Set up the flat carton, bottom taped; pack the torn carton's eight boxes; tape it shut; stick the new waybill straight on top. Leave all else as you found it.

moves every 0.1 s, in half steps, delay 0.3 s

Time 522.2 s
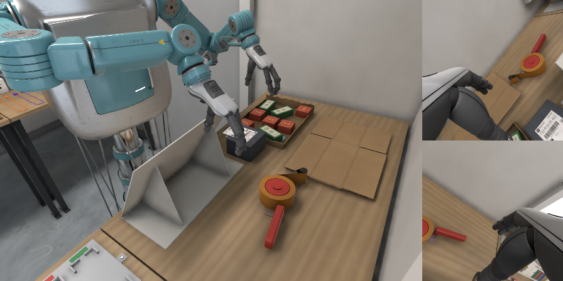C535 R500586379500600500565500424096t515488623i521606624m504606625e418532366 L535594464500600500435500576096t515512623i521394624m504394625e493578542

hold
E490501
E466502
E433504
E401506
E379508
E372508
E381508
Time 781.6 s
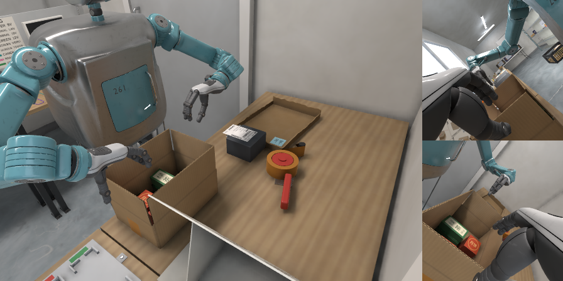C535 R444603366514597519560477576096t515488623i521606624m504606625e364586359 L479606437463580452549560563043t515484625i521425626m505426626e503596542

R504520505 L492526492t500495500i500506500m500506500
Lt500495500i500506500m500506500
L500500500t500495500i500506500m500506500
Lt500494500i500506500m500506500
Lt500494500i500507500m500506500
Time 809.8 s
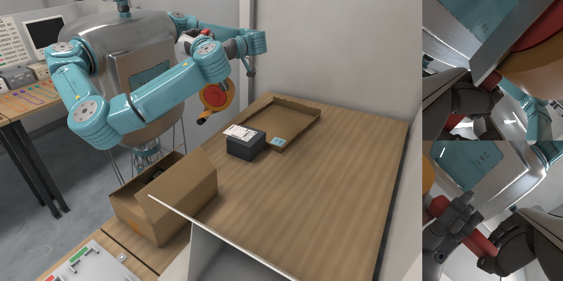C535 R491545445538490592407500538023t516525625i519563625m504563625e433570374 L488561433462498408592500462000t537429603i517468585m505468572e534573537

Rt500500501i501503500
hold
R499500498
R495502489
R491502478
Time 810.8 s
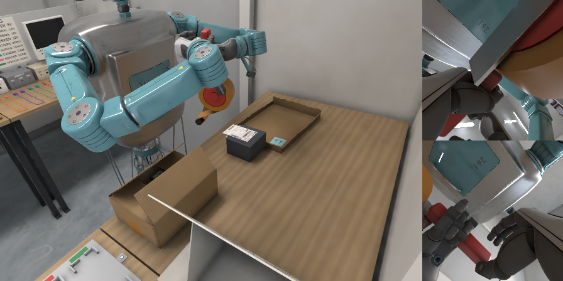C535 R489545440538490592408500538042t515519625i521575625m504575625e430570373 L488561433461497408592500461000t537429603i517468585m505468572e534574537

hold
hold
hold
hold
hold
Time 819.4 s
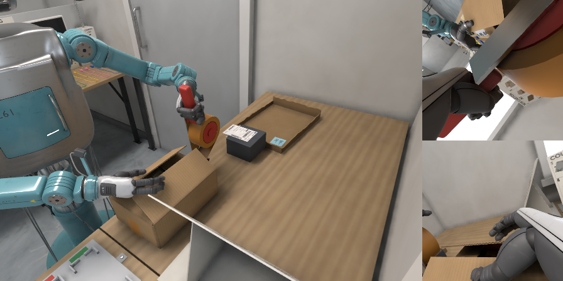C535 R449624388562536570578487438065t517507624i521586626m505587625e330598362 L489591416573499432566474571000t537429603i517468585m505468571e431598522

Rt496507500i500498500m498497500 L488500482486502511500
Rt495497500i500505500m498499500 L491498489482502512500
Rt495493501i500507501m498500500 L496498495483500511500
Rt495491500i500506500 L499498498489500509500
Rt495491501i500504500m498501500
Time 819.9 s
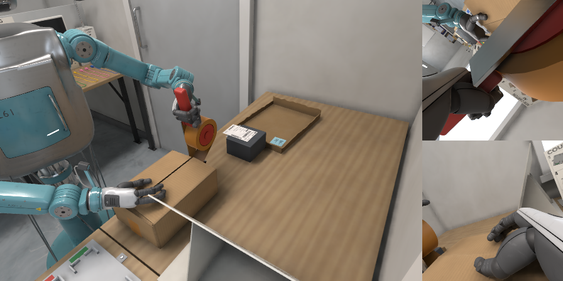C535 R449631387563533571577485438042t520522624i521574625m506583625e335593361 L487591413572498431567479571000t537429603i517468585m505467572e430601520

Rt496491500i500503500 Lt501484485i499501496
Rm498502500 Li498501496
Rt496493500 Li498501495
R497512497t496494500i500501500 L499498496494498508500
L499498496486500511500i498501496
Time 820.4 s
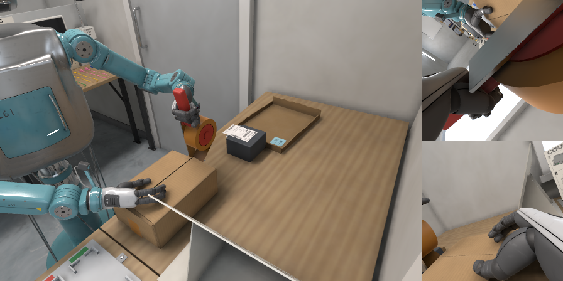C535 R449631387563533571577485438051t519517624i521583625m506583625e335593361 L486591413572495431568486572000t537429604i517468585m505466574e428605519

R496512495500500503500i500501500 L494494492486500511500i498501496
L487482485494500505500e507494502
L481470477504498499500e527466514
R498510501t495495501 L477464472509498495500e538450515
L473466467516500492500e546438512
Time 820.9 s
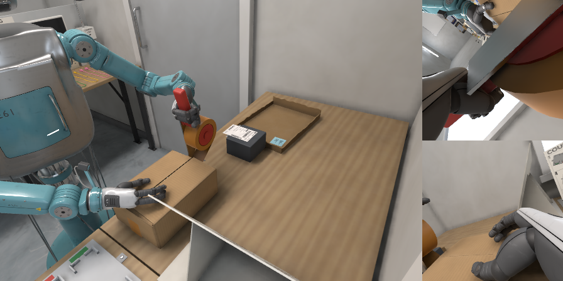C535 R449631387563533571577485438054t520514624i521584626m506583625e335593361 L486590413572494431569491572000t538430604i515466583m505465574e426607517

L472474466529500484500e550438501
Rt496496500 L475480469532498482500e541458484
L478480469526496484500e529484469
L475484466517496489500t501484485i498501496m500500498e518506459
L467496457506498498500m500499498
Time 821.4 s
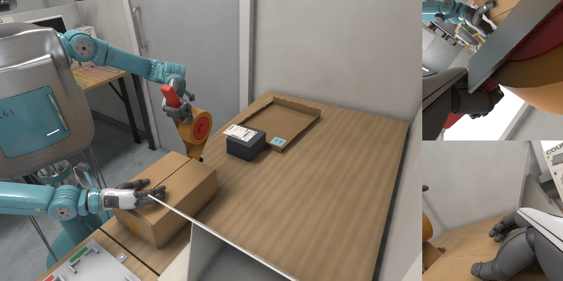C535 R449631387563533571577485438056t520513625i521584626m506583625e335593361 L481583406571497430567471569000t539429603i515466583m505466574e437593519

L462506451500500500500t500484485m500498499
L460510448500502500500m500499498
R498500501 L457514447504502499500
R498486501 L453514443506500498500
R492478506 L457514444506498498500e487540430
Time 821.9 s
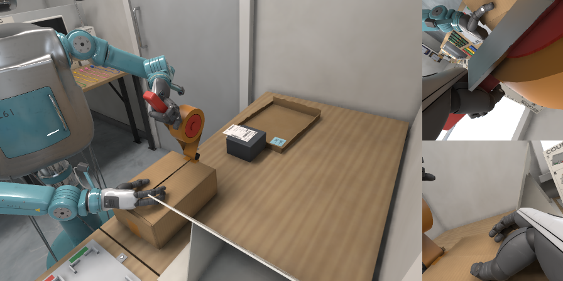C535 R449631387563533571577486438056t520513625i521584626m505584625e335593361 L473581396572498431561455565000t541429603i515465582m505465573e442595508

R478484523t499498500i500501500 L463512455503500497500
R463494530 L471512464502500499500
R455498527 L475512469502500499500
R452498524 L472514466503500497500
R436498539 L462518451506500498500
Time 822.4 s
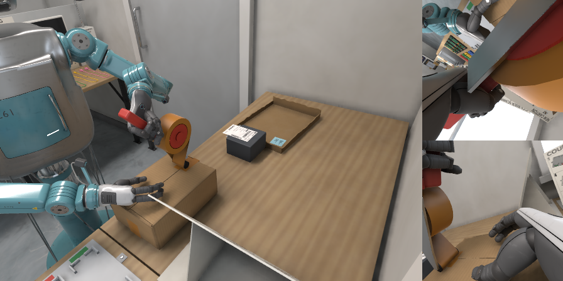C535 R446629389562534571578486438060t516509625i521584626m504585625e329599361 L462583382571499430559448561000t541429603i515465582m505464573e441602492

R424504549 L452520438507500496500
R444516533 L444520432508500494500e470524422
R479524512 L443524430508500494500
R498520501 L446526431508500494500
L446524433508500494500
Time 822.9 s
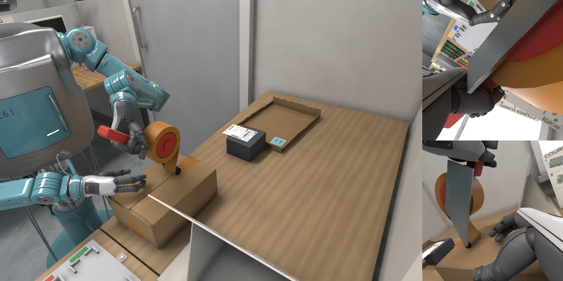C535 R431629398562535570577486438062t516508625i521585626m504585625e310620376 L453586371571500430557441558000t541429603i515465582m505464573e439605477

Rm499502501 L446524433508500494500
R503506500 L447524432508500494500
L447524432508500494500
Rm498502501 L447524435508500494500e470484442
L447524435508500494500e472480443
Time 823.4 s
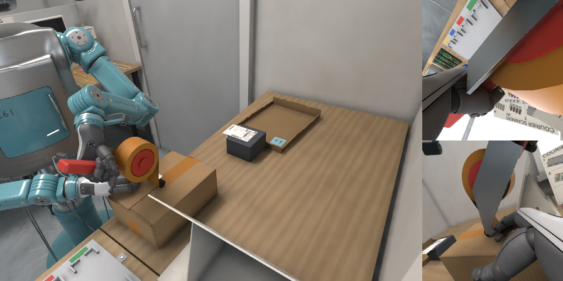C535 R428632400563534570577485438062t516508625i521585626m505585625e307622377 L439591353571501430551430551000t541429603i515465582m505463573e430606456

L447526435509500495500
Rm498503501 L448528436509498495500
L449526441509498495500
L455526449515498490500e461464446
Rm497504500 L466528455524496485500e470444444
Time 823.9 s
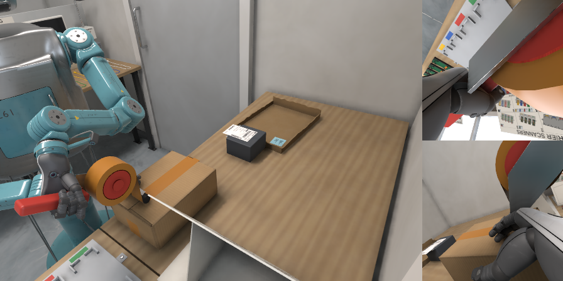C535 R428632399563534570577485438061t516508625i521585626m505584625e307622377 L425597335571502429544420542000t541430603i515465582m505463573e422601439

L470534457530496480500e463432439
Re502496493 L471542462531496478500e449432441
L483548475523498484500e458452462
L494548492512498493500t501485485e480476482
L505538506506500498500e503492497
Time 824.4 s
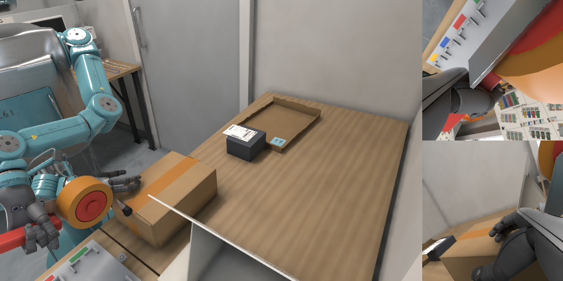C535 R428632400563534570577485438062t516508625i521585626m504585625e307622377 L414605322573506432531408525000t542428602i515465582m505465572e411588422

L513522513507500499500e515496506
L514504514512500496500e513490503
L511498514515500493500e506484495
L510496510512498493500t497485486e502486496
Le500492497
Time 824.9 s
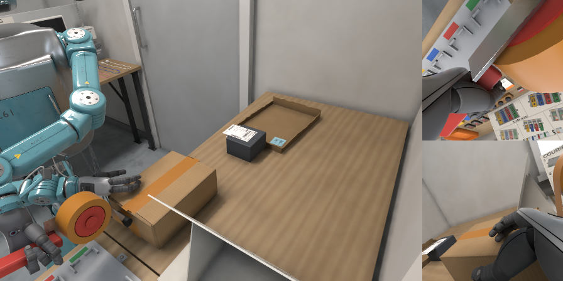C535 R428631400563534570577485438062t516508625i521585626m504585625e307621376 L412615320575506434522404517000t545428601i515465582m505466572e407582418

hold
hold
L509484498e502480496
L513472494e504466492
L512480496e502472493
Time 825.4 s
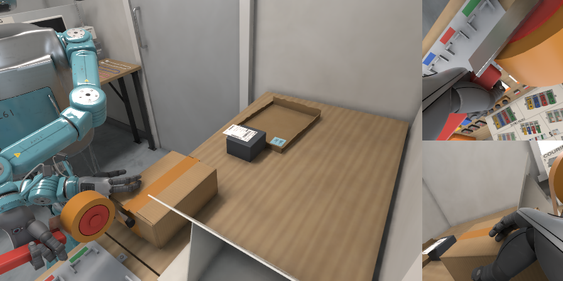C535 R428631400563533571577485439063t516508625i521585626m504587625e308621376 L413615322576507435520403513000t546427600i515465582m506468571e407581418

Rm498501501 L507500499
Rm498501501 L504516502
Rm498501500 L505524503
L504528505
L504530505
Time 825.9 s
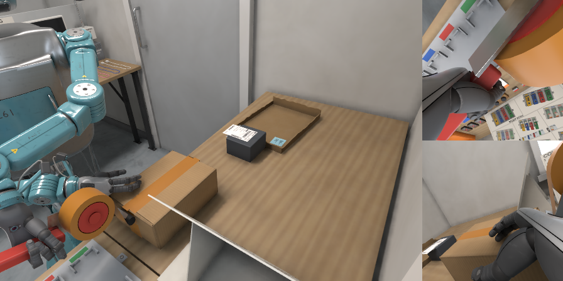C535 R428631400563533570577485439063t516508625i521585626m504587625e308621376 L415612320576507435519403513000t546427600i515465582m506467571e408577416

Rm498501500 L503528503
L507520505504502499500
Rm498500500 L514490514495502507500
L524458527484500515500
L531442534478500518500e587486540
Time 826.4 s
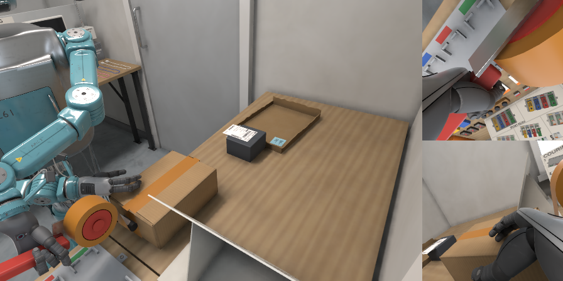C535 R428631400563533570577485439063t516508625i521585626m504586625e308621376 L415619320576507435519403513000t546427600i515465582m506467571e406580417

L531444534478500518500e579488544
Rm498500500 L532450536481500518500e571492546
L533454537481502518500e565498551
Rm498499500 L534456539478502518500e560502554
L534460542478500518500e554506557
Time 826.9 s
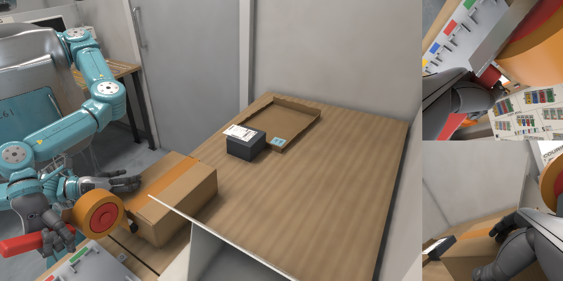C535 R428631400563534570577485439063t516508625i521585626m504586625e308621376 L419610326575506434533410530000t546427600i515465582m506467571e422579425

L534466542480500516500e547508557
L533470537481500515500e540508555
L527478530485500513500e529508546
L519486520488500510500e519508533
L507490505491502508500e508508516
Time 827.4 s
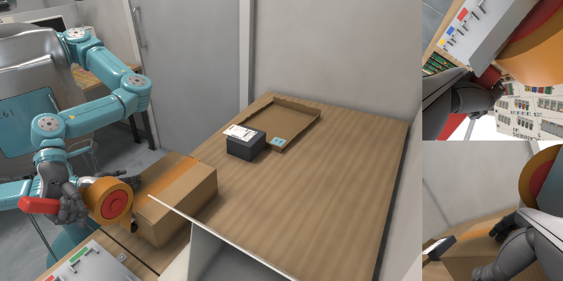C535 R428631400563533570577485439062t516508625i521585626m504586625e308621376 L427599336574504433548427548000t546427600i515465582m506467571e437582439

L491490486492502506500e495506497
L470490460500502500500e476494461
L449490438509500492500e457476429
L439484426515500490500e446456412
L441476427517500489500e439452416
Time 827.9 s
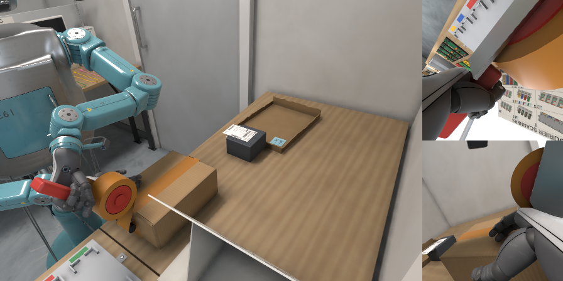C535 R428631400563534570577485438062t516508625i521585626m504586625e308621376 L430595339573502432556440558000t545427601i515465582m505467571e440585446

Rm499499501 L461480455e457468447
L485492484e485484481
Rm499498500
hold
hold
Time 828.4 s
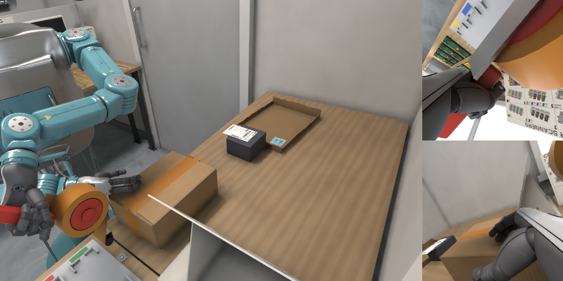C535 R428631400563533571577485439063t516508625i521585626m504586625e308621376 L417591323573502432551432553000t545427601i515465582m505467571e427577428

Rm498499500
R500498500t500504500i500496500m499494500 L504484502506500501500
R500482500t500509500m500495500 L510460502510500502500
R501466502501498502500i500496500m500495500 L514438504511502504500
R504456502499494498500t499503500i500495500m500494500 L514432504511502504500
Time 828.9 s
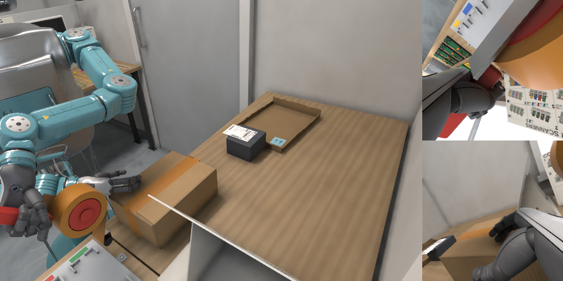C535 R428632400563534570577485438062t516508625i521585626m504586626e308621376 L417591323573503432551432552000t545427601i515465582m505467571e428577428

R508464501495488497500t499502500i500495500 L511448504510502502500
R508482501493482495500t500503499i500498499m500498499 L506474501
R507496496495484497500t501514498i500492499m500496499
Rt500502500i500498500m500499500
Rt500497500i500500501m500500501
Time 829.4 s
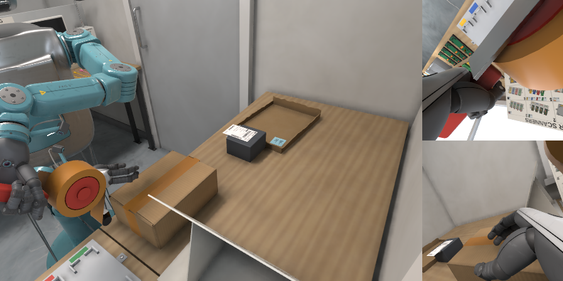C535 R429624400558535573581483444046t515516625i521578626m504576626e309619373 L420578323572509431554430547000t545427601i515465582m505467571e430568427

Rm500502500
R500500500m500501500
hold
hold
hold
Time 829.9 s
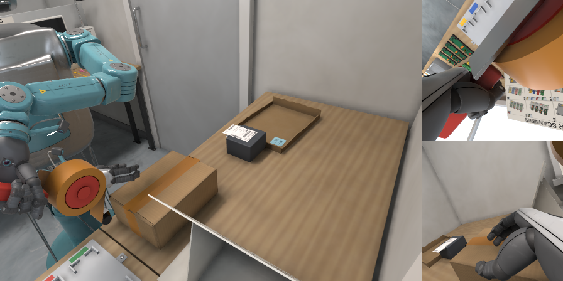C535 R430624400555535576584481448043t515518624i521576626m504576625e312613364 L420578323572509431554430547000t545427601i515465582m505467571e430567427

hold
L501500502
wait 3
B501502501
B504509504
B508518508
B512527513
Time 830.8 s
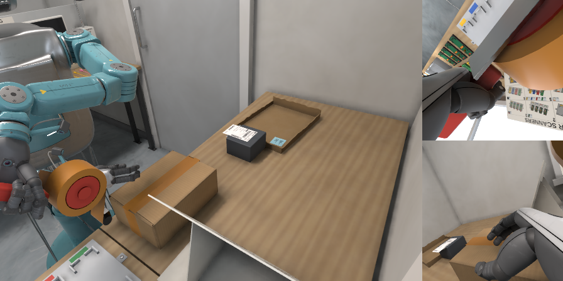C535 R430624399555535576584481448044t515517624i521576626m504576625e312613364 L420578323572509431554430547000t545427601i515465582m505467571e430567427

B516536517
B519544520
B521550522
B523554525
B525558527
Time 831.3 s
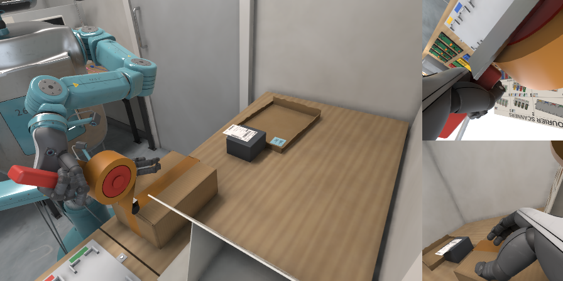C535 R446623408551535578586481452044t515517624i521576626m504576625e327613367 L440578332575509435551430550000t545427601i515465582m505467571e443567434

B526561528
B527562529
B526561529
B525559527
B524556525
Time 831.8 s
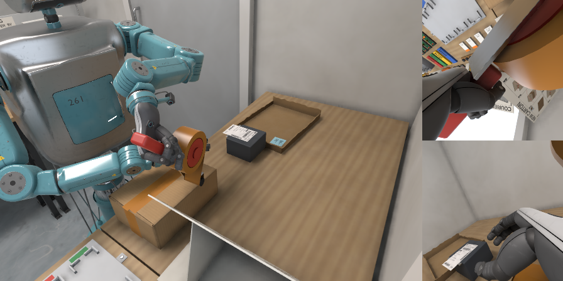C535 R483624431543535583590481461044t515517624i521576626m504576625e367613378 L485578354581509442546430554000t545427601i515465582m505467571e476567456

L498498501503498501500 B522551524
B519545521
B516537517
B513529513
L495498498 B509520510
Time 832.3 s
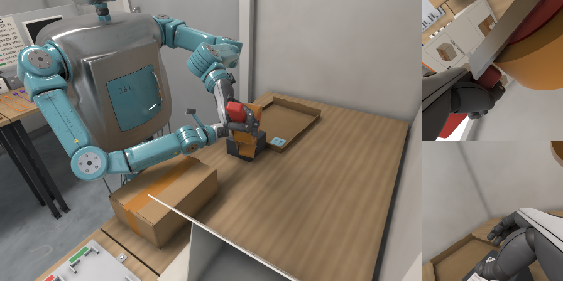C535 R517624457535536587594482470044t515517624i521576626m504576625e408613393 L527578381587509451541430559000t545427601i515465582m505467571e508567481

B505511506
hold
hold
hold
hold
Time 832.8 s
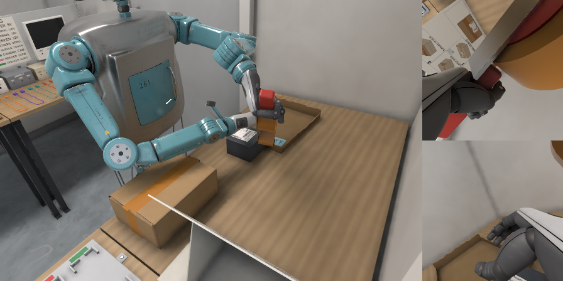C535 R530624468531536588595482474044t515517624i521576626m504576625e426613401 L542578392589509455538430561000t545427601i515465582m505467571e522567494

hold
R479486496495498489500 L488494503491504504500
R453470492489494474500 L476488506478510505500
R427452487484492461500 L466482512466514506500
R411440486480488452500 L461478515456518510500
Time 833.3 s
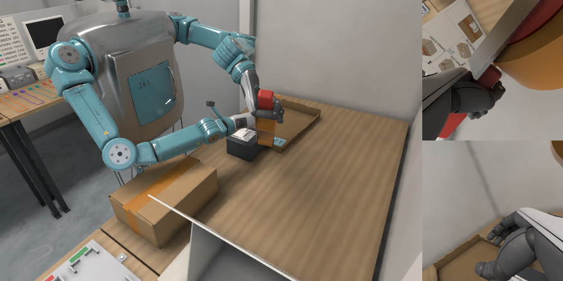C535 R529623468532535588595481474044t515517624i521576626m504576625e426613401 L541578392589509454538431561000t545427601i515465582m505467571e522567494

R396432479477486445500 L453480518449526513500
R384428473476484438500 L450478521447536514500
R379430465475484437500 L444476526449542513500
R380432458474486433500 L439474530451548512500
R382438448475486430500 L432476535457554512500
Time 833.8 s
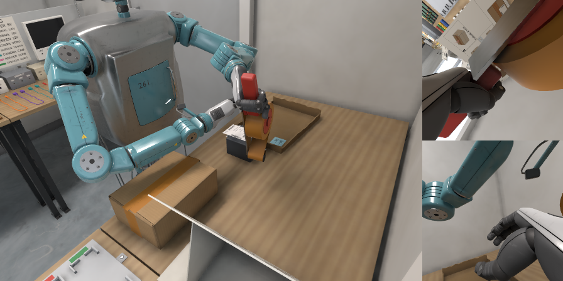C535 R508609463539537584580441489044t515517624i521576626m504576625e413608387 L531573395579495439555462574000t545427601i515465582m505466572e525579505

R386444442475486430500 L430478540463558511500
R390448436476486432500 L428480546472562510500
R398450433476486432500 L427484548477566508500
R408452432475488430500 L428488550486570502500
R420454434475490430500 L429492554495570498500e532424515
